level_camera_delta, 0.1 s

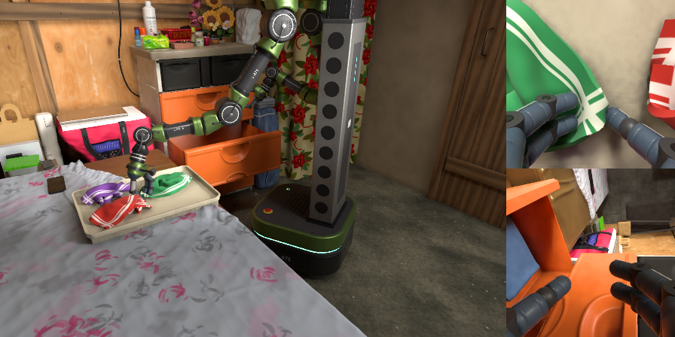R -74 450 1890, -92 31 -23, -30 -95 -7, 36, tips 0 -27 145, 12 26 147, -12 26 147. L -447 676 1246, 5 99 10, -45 11 -89, 23, tips 0 21 145, 12 -20 146, -12 -19 146. Base. Camera 1192, 0 41 91, 100 0 0

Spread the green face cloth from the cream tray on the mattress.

R500500500500500500499t500501500i500500500m500500500 L504503504504500498493t500496500i500504500m500504500 B500500500
